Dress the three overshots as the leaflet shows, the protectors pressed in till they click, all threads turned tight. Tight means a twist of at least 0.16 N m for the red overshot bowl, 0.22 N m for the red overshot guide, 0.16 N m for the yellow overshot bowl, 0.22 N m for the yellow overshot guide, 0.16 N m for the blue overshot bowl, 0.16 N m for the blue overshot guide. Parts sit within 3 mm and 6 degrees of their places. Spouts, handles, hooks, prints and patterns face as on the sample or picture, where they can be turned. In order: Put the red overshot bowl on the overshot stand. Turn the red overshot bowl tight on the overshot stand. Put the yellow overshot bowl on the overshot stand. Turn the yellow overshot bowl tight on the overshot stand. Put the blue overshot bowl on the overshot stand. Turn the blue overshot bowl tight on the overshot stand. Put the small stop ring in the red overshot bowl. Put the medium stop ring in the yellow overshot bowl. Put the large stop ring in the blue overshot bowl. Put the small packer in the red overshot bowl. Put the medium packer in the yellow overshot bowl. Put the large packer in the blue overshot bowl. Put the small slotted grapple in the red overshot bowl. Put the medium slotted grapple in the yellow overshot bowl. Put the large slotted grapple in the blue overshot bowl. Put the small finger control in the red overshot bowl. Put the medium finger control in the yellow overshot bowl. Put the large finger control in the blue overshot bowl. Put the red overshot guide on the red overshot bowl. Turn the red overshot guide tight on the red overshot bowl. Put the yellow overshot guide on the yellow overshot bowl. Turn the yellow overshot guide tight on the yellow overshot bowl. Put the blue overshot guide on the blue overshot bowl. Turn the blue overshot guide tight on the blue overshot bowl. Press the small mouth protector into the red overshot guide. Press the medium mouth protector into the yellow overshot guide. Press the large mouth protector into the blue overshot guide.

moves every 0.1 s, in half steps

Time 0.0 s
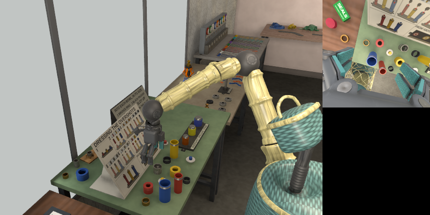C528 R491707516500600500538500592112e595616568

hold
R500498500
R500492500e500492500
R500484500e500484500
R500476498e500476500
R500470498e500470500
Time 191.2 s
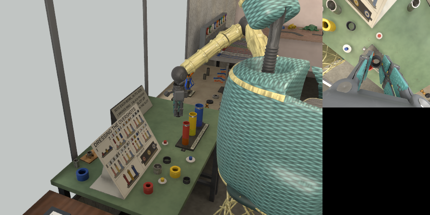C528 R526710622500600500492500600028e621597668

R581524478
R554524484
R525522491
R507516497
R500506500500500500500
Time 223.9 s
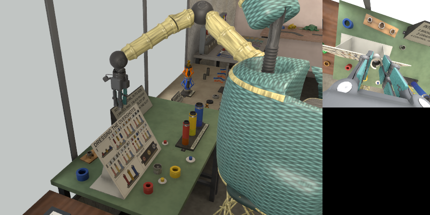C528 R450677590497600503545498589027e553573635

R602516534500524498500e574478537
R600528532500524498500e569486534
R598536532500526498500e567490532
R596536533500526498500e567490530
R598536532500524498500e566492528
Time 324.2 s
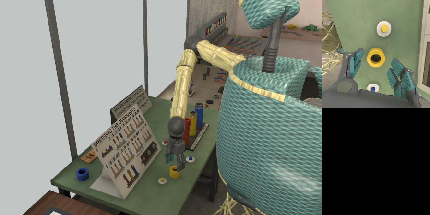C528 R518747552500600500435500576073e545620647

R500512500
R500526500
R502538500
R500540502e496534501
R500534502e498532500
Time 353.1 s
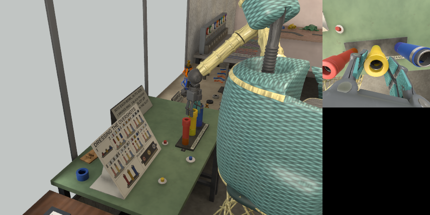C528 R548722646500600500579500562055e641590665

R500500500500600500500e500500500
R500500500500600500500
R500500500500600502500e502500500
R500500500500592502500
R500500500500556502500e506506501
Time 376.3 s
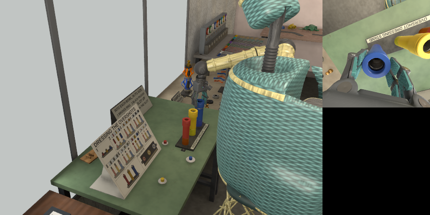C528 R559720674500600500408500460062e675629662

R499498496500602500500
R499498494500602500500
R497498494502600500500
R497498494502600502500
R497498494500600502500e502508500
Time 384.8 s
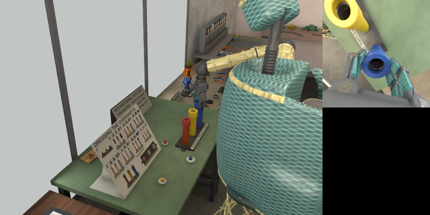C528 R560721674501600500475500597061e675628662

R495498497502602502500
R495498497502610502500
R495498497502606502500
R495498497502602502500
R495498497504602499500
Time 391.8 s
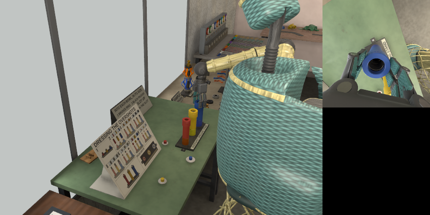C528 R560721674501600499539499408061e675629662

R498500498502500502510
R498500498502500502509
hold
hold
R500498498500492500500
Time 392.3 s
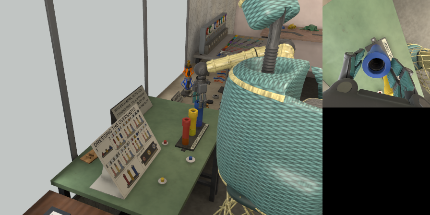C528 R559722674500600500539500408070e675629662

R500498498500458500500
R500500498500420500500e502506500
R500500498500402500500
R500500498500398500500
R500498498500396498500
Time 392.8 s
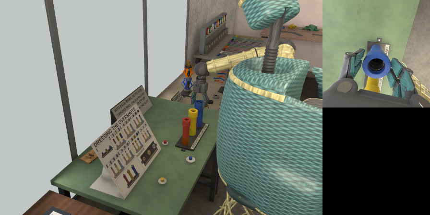C528 R559722674499600500588501453070e675629662

R500498498500398498500
R498498500500398500500
R500500500500398500500
R500500498500426500500
R500498498500466500500
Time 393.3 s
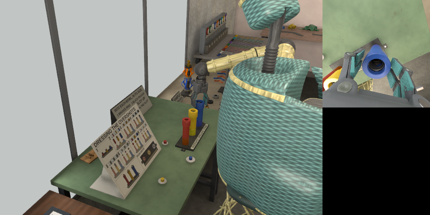C528 R559722674500600500592500538070e675629662

hold
R500500498500500498482
Re500508502
R498498498500500500500
R498500498
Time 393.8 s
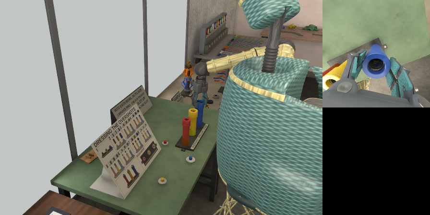C528 R560722674501600500591500541061e675630662

hold
hold
R498500498500512502500
R498500498500522502500
R498500498500526502500
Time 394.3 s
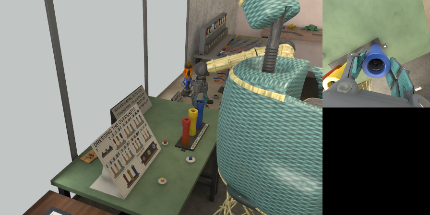C528 R560722674501600500594500534061e675630662

R498500498500526502500
R498500498500516502500
R498500498500506502500
hold
hold
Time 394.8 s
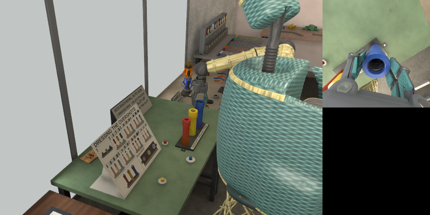C528 R560722674501600500597500523061e675629662

R498500498500512502500
R498500498500526502500
R498500498500532502500
R498500498500532502500
R498500498500530502500
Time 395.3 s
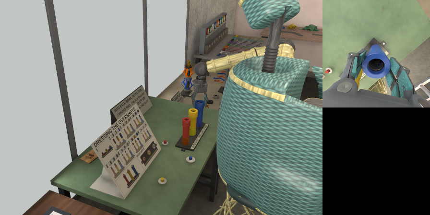C528 R560722674501600500600499502061e675629662

R498500498500528502500
R498500498502518502500
hold
R498500498500502502500
hold
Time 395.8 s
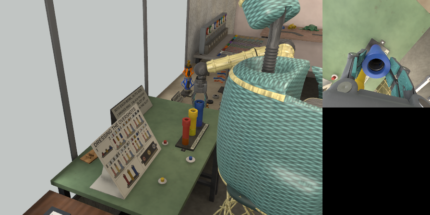C528 R560722674501600500599499488061e675629662

hold
R498500498500512502500
R498500498500526502500
R498500498500530502500
R498500498500530502500
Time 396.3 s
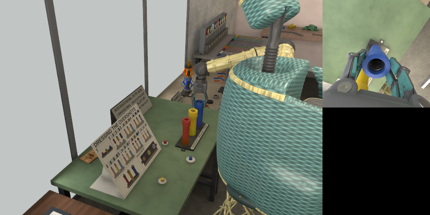C528 R560722674501600500596499473061e675629663

R498500498500532502500
R498500498500530502500
R498500498500518502500
hold
hold
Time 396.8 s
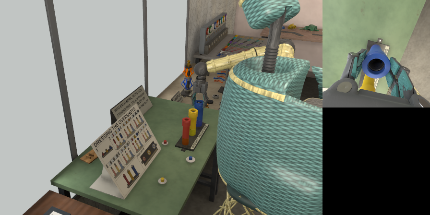C528 R560722674501600500589499455061e675629663

R498500498500502502512
hold
hold
hold
R500496498
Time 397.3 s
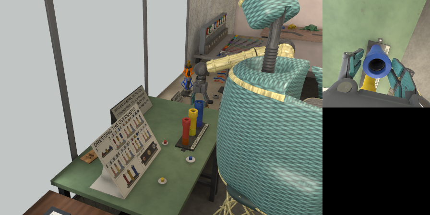C528 R559722674500600500589500455074e675629662

R500480498
R498462498500498500463
R491444494500494500500
R480438490500486500500
R453446478500466500500
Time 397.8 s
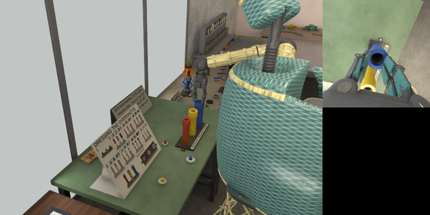C528 R558711673500600500591500459035e675627662

R437476467502446500500
R427496459500430500500e429478524
R429502457500420500500e427484522
R435502455500416500500e430484519
R436502455500414500500e428482518
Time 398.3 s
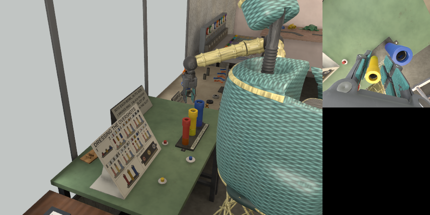C528 R540709663500600500597500523037e657621668

R438506455500414500500e430484515
R440508450498416500500e431484513
R443512448498416500500e433488511
R447518445500414500500e430492509
R451528444500414500500e428498508
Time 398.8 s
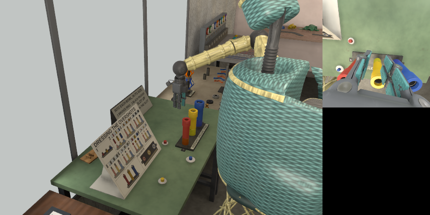C528 R525712649501600500551500586036e637618672

R453534446500416500500e432502507
R457540447500416500500e432510505
R462542448498416500500
R465544446498416500500
R465542446500416502500e439510499
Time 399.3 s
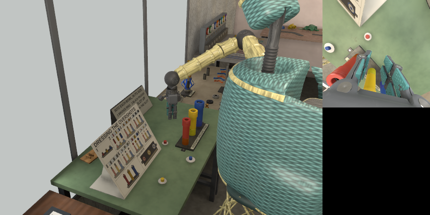C528 R514723635501600500475500597037e618619673

R467542445500420500500e441516499
R469544445500428500500e436516496
R474552450500446500500e440522495
R480560459500464500500
R489570474500482500500
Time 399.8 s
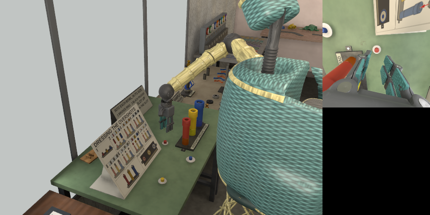C528 R506737621501600500426500567037e601624671

R496572489
R499558496498500502500e485532499
R500536500e498526500
R500516500e500516500
hold
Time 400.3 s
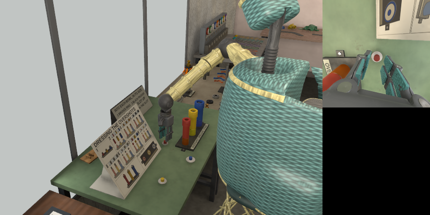C528 R506750620500600500424500566037e597631671

R500498498
hold
hold
hold
hold
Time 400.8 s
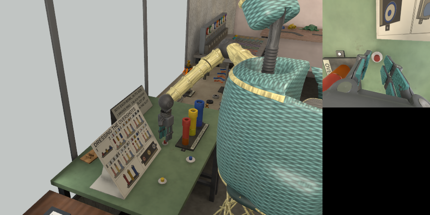C528 R506750620500600500425500566037e597631671

R502498500
hold
hold
hold
R498516500
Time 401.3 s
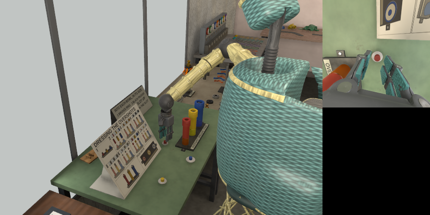C528 R506750620500600500425500566037e597631671

R496532501
R496536499
R496528499
R498516498
hold
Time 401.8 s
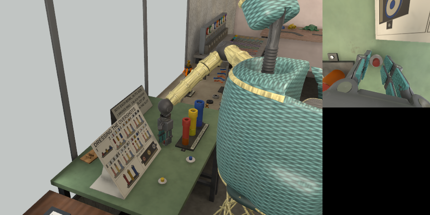C528 R505757620500600500425500566037e594634670

hold
R500500500502500500471
hold
R500500500500500500500
hold
hold
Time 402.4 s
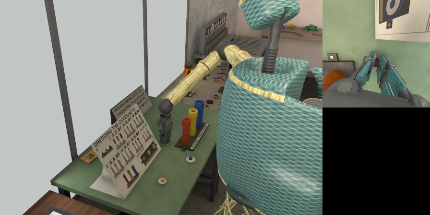C528 R505757620500600500425500566014e594634670

hold
R500484498e506500501
R500464498
R500438498
R500416498e523454504
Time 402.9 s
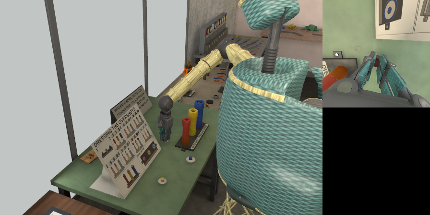C528 R505750620500600500425500566014e596630671

R504404497e529454503
R512402498e537452503
R526406497e547456503
R534408498e553458502
R540412494e562462503
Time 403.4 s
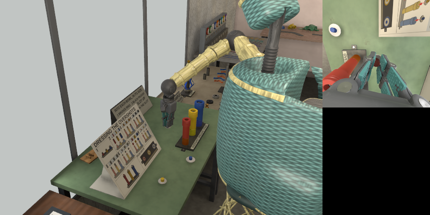C528 R510725620499600500425499566014e608618672

R546414495e567466501
R560426495e580474501
R574442492e583486498
R578464491
R572484494
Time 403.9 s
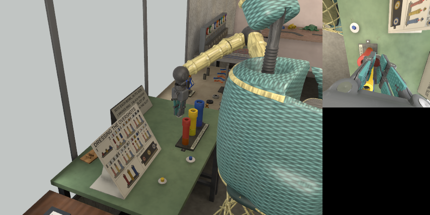C528 R527707618499600501424499566014e629613672

R550504497
R526514497
R508512499
hold
hold
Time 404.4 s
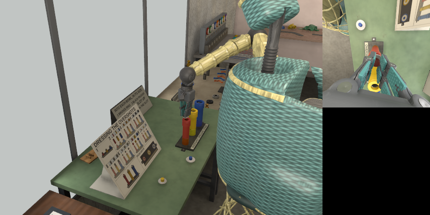C528 R534709618500600500424500566014e636614671

hold
R506508501
R511516504
R509518504
R502516502
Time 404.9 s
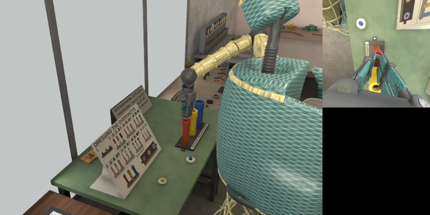C528 R536711619500600500425500566014e638615671

R500516500
R498516498
R500514498
R500514498e498514502
R500520498
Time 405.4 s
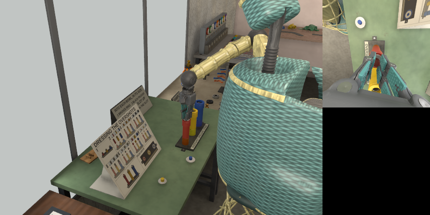C528 R536714619500600501425499566014e637617672

R500524500
R500524498
hold
hold
R500510498
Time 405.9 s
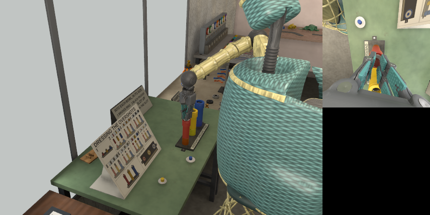C528 R536714619500600501425499566014e637617672

R500500498
R500496498
hold
hold
R500498498500500500500
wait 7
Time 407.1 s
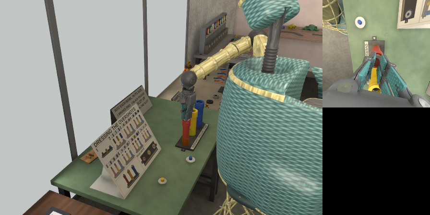C528 R536714619500600501425499566014e637617672

R500500498500500500515
hold
hold
hold
R500494500
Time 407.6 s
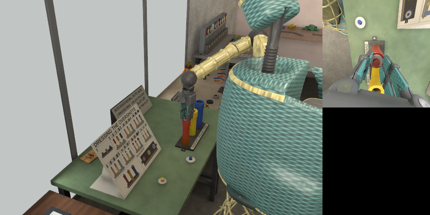C528 R536714619500600501425499566030e637617672

R500478498
R497462493498500500507
R486452468
R475456442e445474498
R464486419e411480501
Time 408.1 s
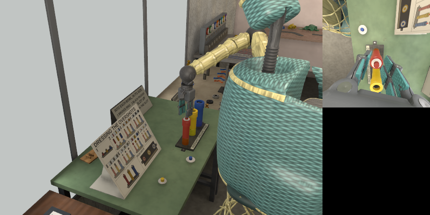C528 R532704611499600500425500566036e633612671

R458518410e390490501
R460540408e377500497
R461548412500500500500e375510493
R463552413e378520489
R463556413e378528480
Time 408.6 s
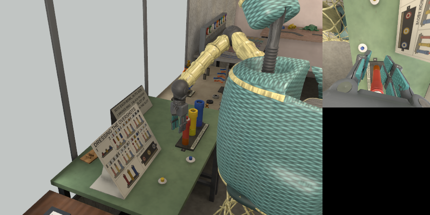C528 R522716587501600501425500566037e601612670

R464558415e381534476
R464558415e385538473
R464556417e390542468
R464556417e393548461
R464556415e396552457
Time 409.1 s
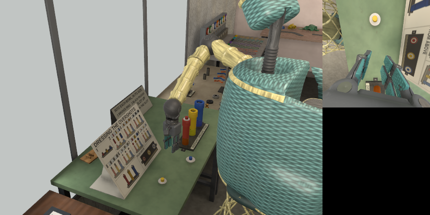C528 R513732564501600500425500566037e569623661

R464556415e399554450
R464558415e404554447
R464558417
R467552423e422554444
R471544432e437552449
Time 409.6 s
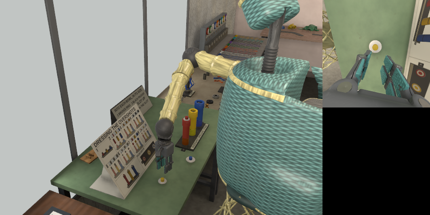C528 R503746542501600500425501566036e543637647

R479532451
R489520472
R496508489
hold
hold
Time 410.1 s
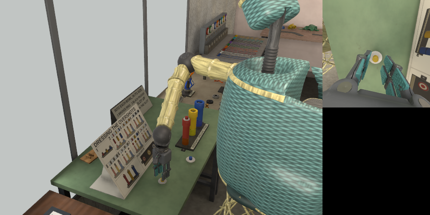C528 R501750537500600500425500566037e536642641

R502516502
R502532502
R502534500e502528500
R502528500
R502516502
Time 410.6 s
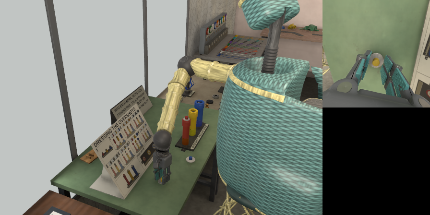C528 R502757537501600500425500566037e536647640

hold
R500500500
R500500498500500502471
hold
R500500500500500500500
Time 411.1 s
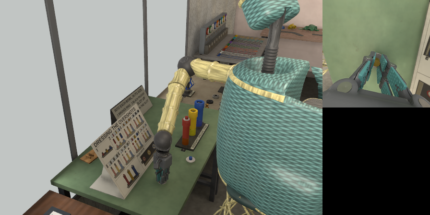C528 R502757537500600500425500566015e536647640

hold
hold
hold
R500484500
R503464504
R507438517e520458521
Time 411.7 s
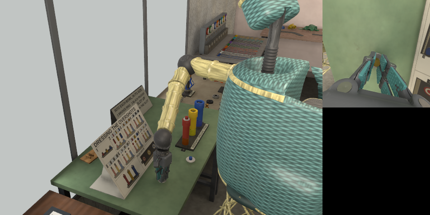C528 R502754537500600500425500566014e537644641

R515424534e537444534
R525428556e558440548
R532438573e578442558
R536444581e588444559
R536444581e591448552
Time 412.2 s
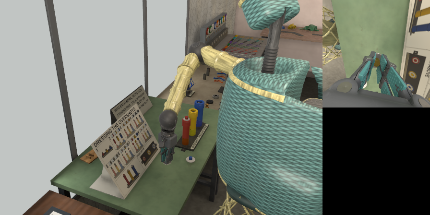C528 R508736553499600500425500566014e554629654

R535444579e594450547
R534446581e602454546
R536446581e605458539
R536446581e608460534
R536444581e614460531
